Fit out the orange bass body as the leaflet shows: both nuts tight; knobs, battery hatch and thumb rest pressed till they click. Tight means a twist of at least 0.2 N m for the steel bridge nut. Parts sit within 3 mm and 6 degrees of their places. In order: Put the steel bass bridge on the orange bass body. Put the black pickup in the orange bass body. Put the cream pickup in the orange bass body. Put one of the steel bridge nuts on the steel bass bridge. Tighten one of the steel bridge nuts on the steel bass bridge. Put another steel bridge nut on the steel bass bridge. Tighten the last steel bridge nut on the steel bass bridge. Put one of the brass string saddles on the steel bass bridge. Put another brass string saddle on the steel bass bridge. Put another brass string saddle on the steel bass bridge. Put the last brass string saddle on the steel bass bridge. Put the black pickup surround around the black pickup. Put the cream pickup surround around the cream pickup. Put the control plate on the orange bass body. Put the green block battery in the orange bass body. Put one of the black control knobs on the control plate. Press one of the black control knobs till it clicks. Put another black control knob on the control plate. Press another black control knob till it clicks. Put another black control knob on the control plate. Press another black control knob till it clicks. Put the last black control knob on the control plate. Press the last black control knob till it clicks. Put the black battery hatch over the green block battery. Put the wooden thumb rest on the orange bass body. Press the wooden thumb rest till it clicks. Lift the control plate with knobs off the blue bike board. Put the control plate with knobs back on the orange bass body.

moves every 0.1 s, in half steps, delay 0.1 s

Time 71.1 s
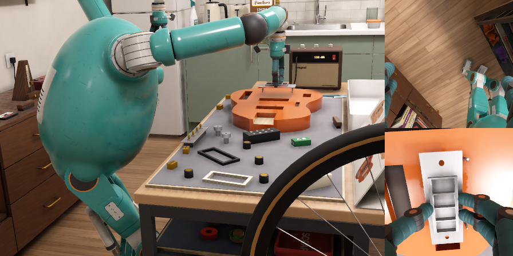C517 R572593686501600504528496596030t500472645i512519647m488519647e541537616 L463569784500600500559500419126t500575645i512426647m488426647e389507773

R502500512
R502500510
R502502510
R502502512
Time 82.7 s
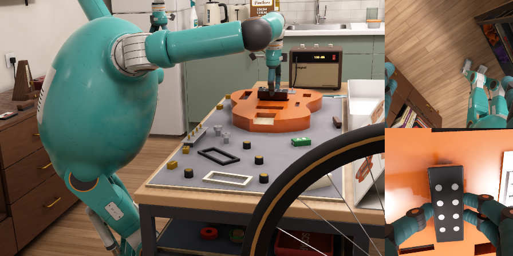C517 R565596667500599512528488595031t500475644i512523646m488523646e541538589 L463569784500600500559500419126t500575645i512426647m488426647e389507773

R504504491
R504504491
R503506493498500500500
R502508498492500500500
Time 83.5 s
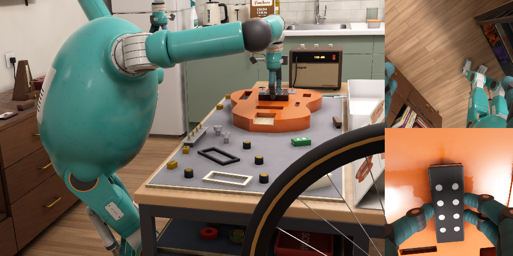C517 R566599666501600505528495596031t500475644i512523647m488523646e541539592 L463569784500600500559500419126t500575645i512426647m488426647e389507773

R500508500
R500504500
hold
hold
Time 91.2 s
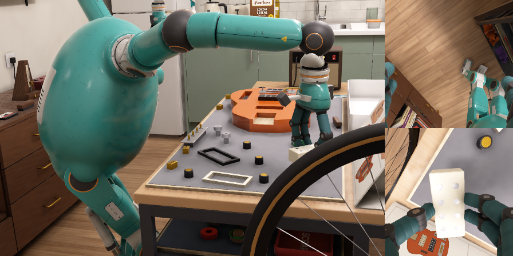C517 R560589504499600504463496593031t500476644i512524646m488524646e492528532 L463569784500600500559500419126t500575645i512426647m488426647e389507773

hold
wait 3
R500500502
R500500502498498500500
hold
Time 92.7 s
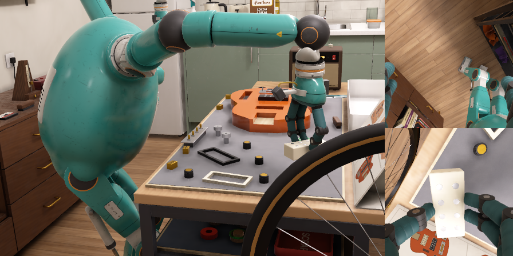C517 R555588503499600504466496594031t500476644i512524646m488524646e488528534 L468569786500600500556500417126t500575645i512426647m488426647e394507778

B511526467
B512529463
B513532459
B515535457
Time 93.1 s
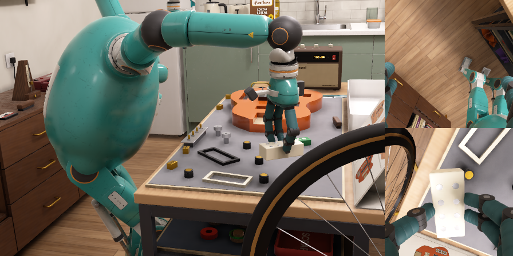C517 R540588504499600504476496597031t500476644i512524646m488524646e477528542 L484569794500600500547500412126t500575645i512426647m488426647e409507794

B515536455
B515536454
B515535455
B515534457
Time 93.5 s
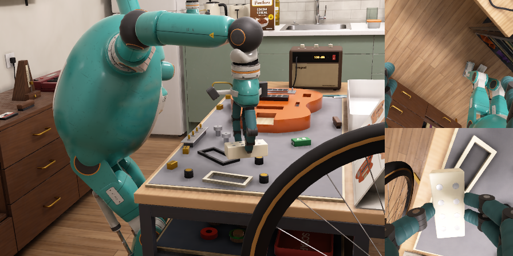C517 R520588507500600504490496599031t500476644i512524646m488524646e463528553 L504569802500600500535500406126t500575645i512426647m488426647e430507812

B514531460
B512528463
B510525469
B508520475
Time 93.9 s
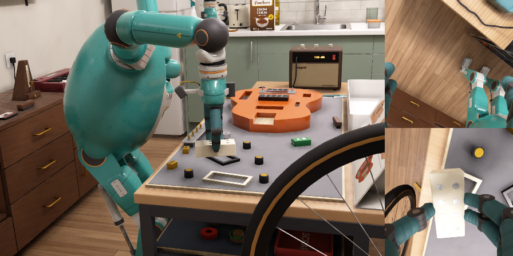C517 R505588511500600504501496600031t500476644i512524646m488524646e453528563 L522569806500600500524500403126t500575645i512426647m488426647e449507824

B506515481
B504510487
hold
hold
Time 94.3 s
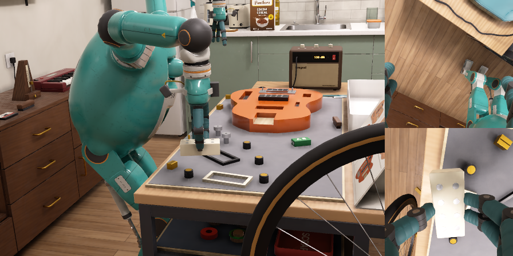C517 R500588513500600504505496600031t500476644i512524646m488524646e450528567 L529569807500600499520500402126t500575645i512426647m488426647e456507828

hold
hold
hold
hold
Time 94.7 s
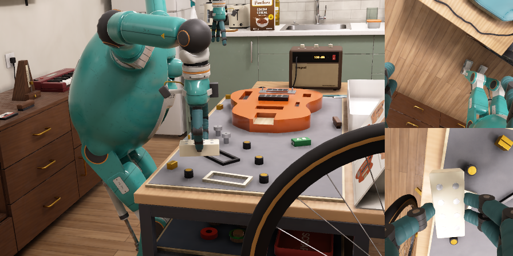C517 R500588513500600504505496600031t500476644i512524646m488524646e450528566 L528569807500600500520500402126t500575645i512426647m488426647e456507828

hold
hold
R507484515
R518470535
R536470566500502500500
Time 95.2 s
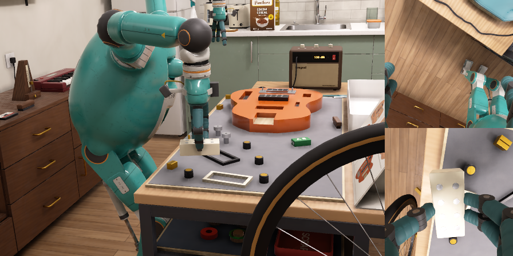C517 R501586515500600504505496600031t500476644i512524646m488524646e448527567 L528569807500600500520500402126t500575645i512426647m488426647e456507828

R553480595500504500500
R563488614498506498500
R566492619498508498500
R566498619498510498500
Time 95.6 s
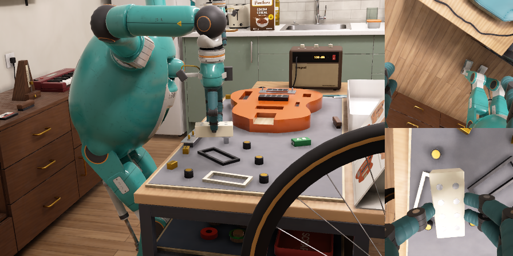C517 R511583532500600503507497600031t500476644i512524646m488524646e445525568 L528569807500600500520500402126t500575645i512426647m488426647e456507828

R566502619500510498500
R564504619500510498500t500529487m500475490
R564504619500510498500
R564506619498510498500
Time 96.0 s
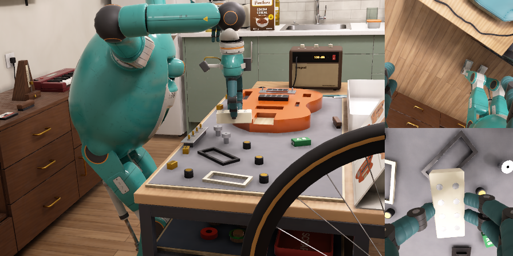C517 R526583561502600500515500599031t500476644i512524646m488524646e452527567 L528569807500600500520500402126t500575645i512426647m488426647e456507828

R564508619498510498500
R562510620498510500500e582522503
R562510620500510500500e590522510
R560510620500508498500
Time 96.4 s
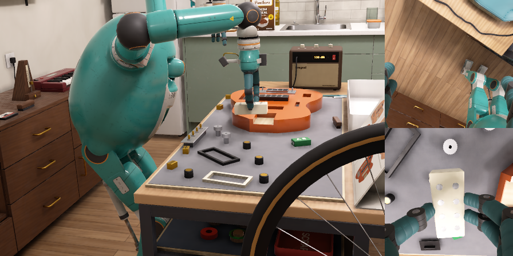C517 R540585587502600498522502598031t500476644i512524646m488524646e469532568 L528569807500600500520500402126t500575645i512426647m488426647e456507828

R558516621498508498500
R556516621498506498500
R552520622500506498500
R545522619
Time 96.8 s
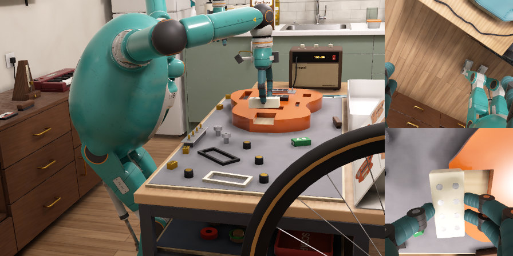C517 R552588613502600496527503596031t500476644i512524646m488524646e491538575 L528569807500600500520500402126t500575645i512426647m488426647e456507828

R540524612e582518552
R524522587e560512545
R510518559e537508529
R502512528
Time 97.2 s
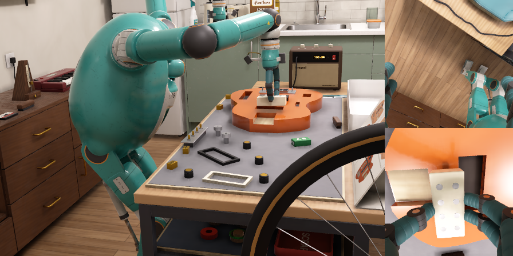C517 R559593634503600496528503596031t500476644i512524646m488524646e505541584 L528569807500600500520500402126t500575645i512426647m488426647e456507828

hold
R500496500
hold
hold
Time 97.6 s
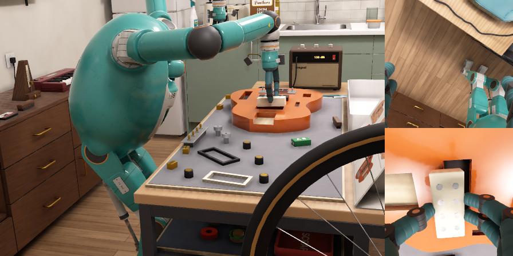C517 R559594637503600496528503596031t500476644i512524646m488524646e506542584 L528569807500600500520500402126t500575645i512426647m488426647e456507828

R499502504
R498504509500500502500
R498504511
R498504511
R498504509
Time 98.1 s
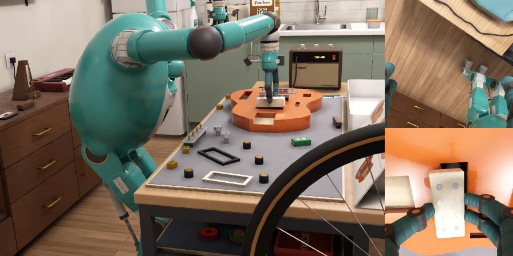C517 R559595638502600496528503596031t500476644i512524646m488524646e507542585 L528569807500600500520500402126t500575645i512426647m488426647e456507828

R498504509
R498504509
R498504509
R496504509
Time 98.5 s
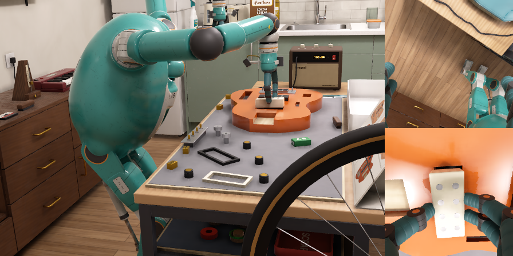C517 R558596640502600496528503596031t500476644i512524646m488524646e508543586 L528569807500600500520500402126t500575645i512426647m488426647e456507828

R495506507502500502500
R498508500507500503500
R500512498513500503500
R500514498511500502500
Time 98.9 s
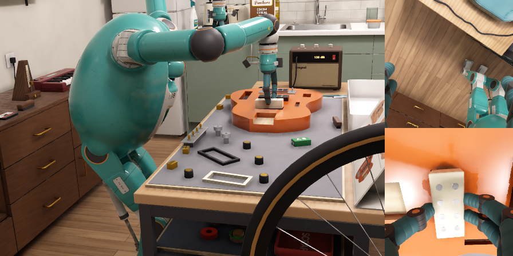C517 R558597641501600499528500596031t500475644i512524646m488524646e507544585 L528569807500600500520500402126t500575645i512426647m488426647e456507828

R500512498506500501500
R500512498504500501500
R500510498
R500504498502500500500
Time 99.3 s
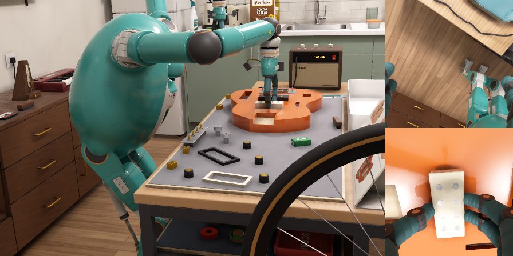C517 R558600640500600504528496596031t500475644i512524646m488524646e506546584 L528569807500600500520500402126t500575645i512426647m488426647e456507828

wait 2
Rt500528488i500476491m500476491
R500500500t500514496i500488497m500488497
Rt500499500i500500501m500500501
Rt500498500i500502500m500501500
R500500500t500497500i500502500m500502500
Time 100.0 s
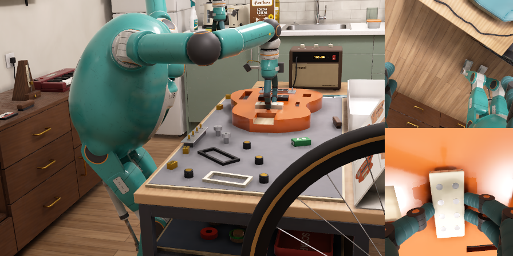C517 R558600640501600505528495596034t500474645i512525647m488525647e505546584 L528569807500600500520500402126t500575645i512426647m488426647e456507828

Rt500497500i500503499m500503499
Rt500496500i500505499m500504499
Rt500495501i500504500m500504500
Rt500494500
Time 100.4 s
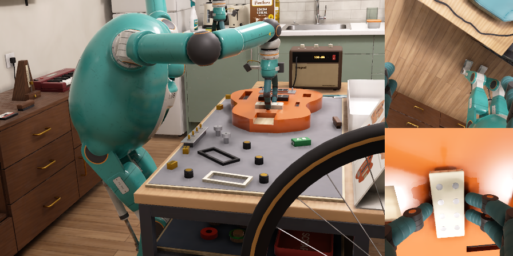C517 R558600640501600505528495596042t500470645i512530646m488529646e505546584 L528569807500600500520500402126t500575645i512426647m488426647e456507828

Rt500495501
Rt500495500i500501500
Rt500497501
hold
R500500500
Rt500497500i500502500m500502500
R499488496t500497500
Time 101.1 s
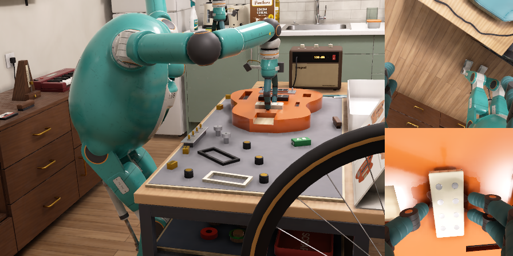C517 R558600640501600505528495596048t500466646i512532647m488531646e505546584 L528569807500600500520500402126t500575645i512426647m488426647e456507828

R496470493t500498500i500499500m500499500
R480458472500496500500t500504500i500495500m500495500
R455462440498490500500t500505500
R437474413498484500500t500505500i500496500
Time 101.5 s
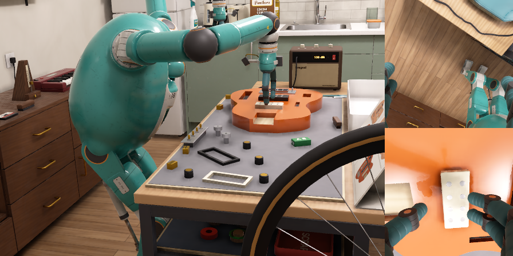C517 R554593634501600504525496597045t500467646i512529647m488528646e499542579 L528569807500600499520500402126t500575645i512426647m488426647e456507828

R430486400498478500500t500505500
R428496399496474501500t500505499i500497499m500497499e391468449
R428502399496472501500t500513497i500490498m500490498
R428506401496472501500t500504499i500496500m500497500
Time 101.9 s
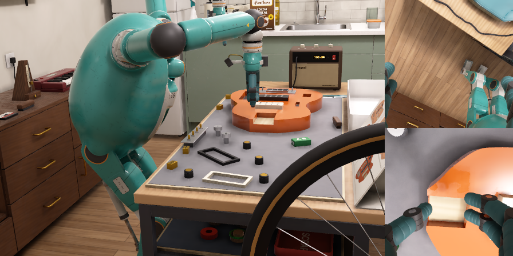C517 R538591612500600502507498600034t500474645i512525646m488524646e476535568 L528569807500600499520499402126t500575645i512426647m488426647e456507828

R428514401496474501500t500498501i500502501m500503501
R431520404496478501500
R436526409498484500500
R450532429498490500500
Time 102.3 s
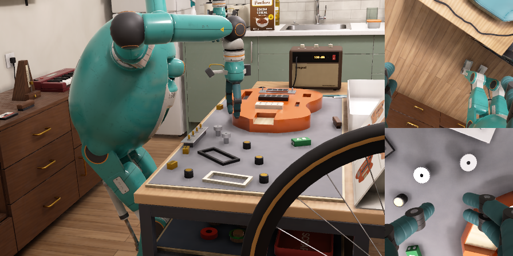C517 R524595591500600501491499600037t500472645i512526647m488526646e453527567 L528569807500600499520499402126t500575645i512426647m488426647e456507828

R470532455
R486524481
R496512493
R500504498500500500500
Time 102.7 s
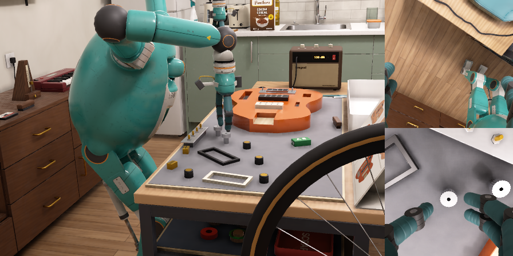C517 R519600585500600500489500599037t500472646i512526647m488527647e448525568 L528569807500600500520500402126t500575645i512426647m488426647e456507828

hold
Rt500501500i500499500m500499500
R500508502t500502500
R501522504t500507498i500495499m500495499
R499532504t500502500i500498500m500499500
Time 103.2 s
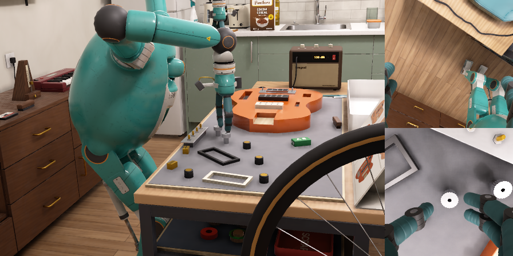C517 R519602585500600500489500599035t500473646i512526647m488526646e448526567 L528569807500600500520500402126t500575645i512426647m488426647e456507828

R498530502t500507498i500494499m500495499
R500522500t500499500i500501500m500501500
Rt500504499i500496499m500496499
Rt500498502i500501501m500500501
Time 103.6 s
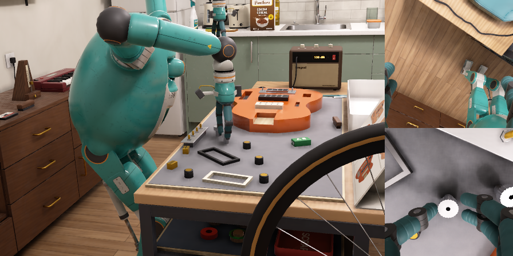C517 R519607586500600500489500599028t500478644i512522646m488523646e450527567 L528569807500600500520500402126t500575645i512426647m488426647e456507828

Rm500501501
Rt500503501i500496501m500497501
Rt500505500i500495500m500495500
Rt500506500i500494500
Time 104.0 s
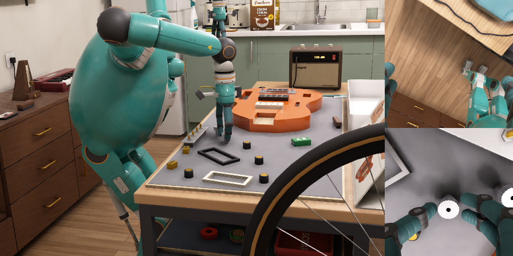C517 R519607586500600500489500599026t500478646i512521647m488522647e450527567 L528569807500600500520500402126t500575645i512426647m488426647e456507828

Rt500506500i500494500m500495500
Rt500501500i500499500m500495500
Rm500495500
Rt500502499i500497499m500499500
